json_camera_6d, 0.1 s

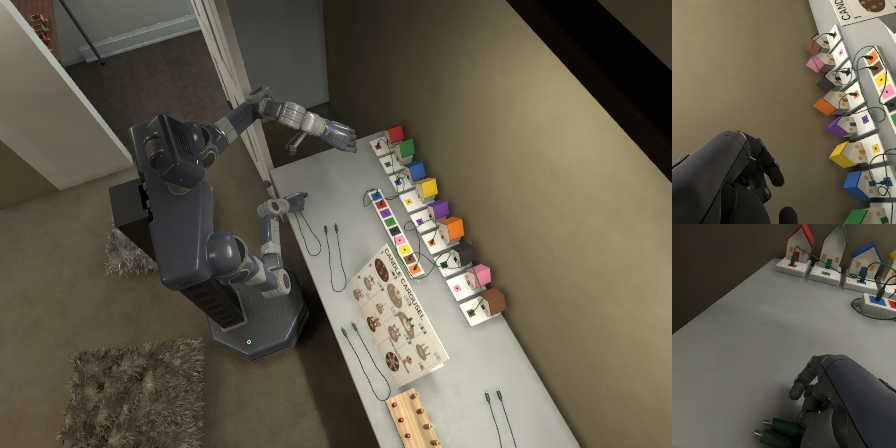R -184 -103 1841, -14 1 99, 93 -34 13, 31, tips 16 15 107, 16 79 108, 7 44 74, -10 40 66, -21 39 59. L 39 -274 1425, 43 -12 90, -78 -55 30, 11, tips 17 -28 106, 18 -65 108, 6 -43 75, -10 -40 66, -22 -39 60. Base. Camera 1607, -3 -45 -89
{"right": {"position": [-0.184, -0.103, 1.841], "rotation": [-0.336, -0.941, -0.034, 0.932, -0.337, 0.133], "gripper": 0.031, "thumb": [0.016, 0.015, 0.107], "index": [0.016, 0.079, 0.108], "middle": [0.007, 0.044, 0.074], "ring": [-0.010, 0.040, 0.066], "little": [-0.021, 0.039, 0.059]}, "left": {"position": [0.039, -0.274, 1.425], "rotation": [-0.459, 0.827, 0.326, -0.779, -0.550, 0.301], "gripper": 0.011, "thumb": [0.017, -0.028, 0.106], "index": [0.018, -0.065, 0.108], "middle": [0.006, -0.043, 0.075], "ring": [-0.010, -0.040, 0.066], "little": [-0.022, -0.039, 0.060]}, "base": [0.000, 0.000, 0.000]}

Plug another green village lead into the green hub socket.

{"right": {"position": [-0.189, -0.102, 1.840], "rotation": [-0.336, -0.941, -0.034, 0.932, -0.338, 0.133], "gripper": 0.026, "thumb": [0.016, 0.021, 0.107], "index": [0.016, 0.073, 0.108], "middle": [0.007, 0.044, 0.073], "ring": [-0.010, 0.040, 0.066], "little": [-0.021, 0.039, 0.059]}, "left": {"position": [0.040, -0.274, 1.425], "rotation": [-0.458, 0.827, 0.326, -0.779, -0.550, 0.301], "gripper": 0.011, "thumb": [0.018, -0.028, 0.106], "index": [0.018, -0.065, 0.108], "middle": [0.006, -0.043, 0.075], "ring": [-0.010, -0.041, 0.065], "little": [-0.021, -0.039, 0.060]}, "base": [0.000, 0.000, 0.000]}
